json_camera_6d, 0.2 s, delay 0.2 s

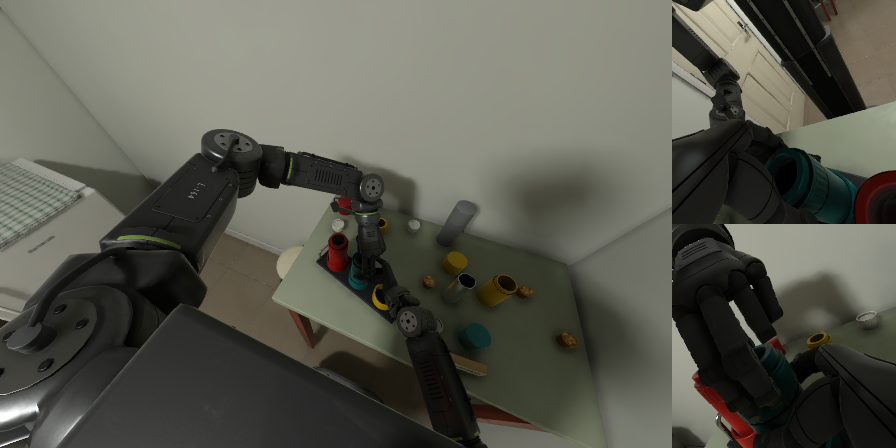R 76 126 648, -84 -12 53, 45 -70 56, 51, tips 13 6 105, 20 69 105, 5 70 105, -9 36 47, -18 35 43. L 75 97 615, 0 62 79, -17 -77 61, 64, tips 14 -2 105, 21 -78 105, 5 -78 105, -8 -34 48, -18 -35 43. Base. Head 23 52. Camera 677, 0 -62 -78
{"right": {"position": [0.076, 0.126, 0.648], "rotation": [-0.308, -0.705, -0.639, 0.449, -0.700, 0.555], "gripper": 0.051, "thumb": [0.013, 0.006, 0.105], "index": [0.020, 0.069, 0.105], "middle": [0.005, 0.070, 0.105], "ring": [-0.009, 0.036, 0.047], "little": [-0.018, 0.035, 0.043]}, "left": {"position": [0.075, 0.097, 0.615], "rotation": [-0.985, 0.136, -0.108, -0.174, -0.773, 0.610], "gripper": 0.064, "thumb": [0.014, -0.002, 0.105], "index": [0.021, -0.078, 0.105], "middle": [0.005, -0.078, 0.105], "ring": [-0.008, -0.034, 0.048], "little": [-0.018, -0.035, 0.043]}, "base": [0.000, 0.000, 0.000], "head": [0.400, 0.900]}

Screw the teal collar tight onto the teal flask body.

{"right": {"position": [0.076, 0.125, 0.648], "rotation": [-0.308, -0.705, -0.639, 0.449, -0.700, 0.556], "gripper": 0.036, "thumb": [0.016, 0.039, 0.098], "index": [0.019, 0.053, 0.103], "middle": [0.006, 0.055, 0.101], "ring": [-0.009, 0.036, 0.047], "little": [-0.018, 0.035, 0.043]}, "left": {"position": [0.075, 0.098, 0.615], "rotation": [-0.667, 0.584, -0.464, -0.745, -0.524, 0.412], "gripper": 0.067, "thumb": [0.014, 0.001, 0.105], "index": [0.020, -0.079, 0.105], "middle": [0.005, -0.080, 0.105], "ring": [-0.008, -0.034, 0.054], "little": [-0.018, -0.033, 0.047]}, "base": [0.000, 0.000, 0.000], "head": [0.400, 0.900]}
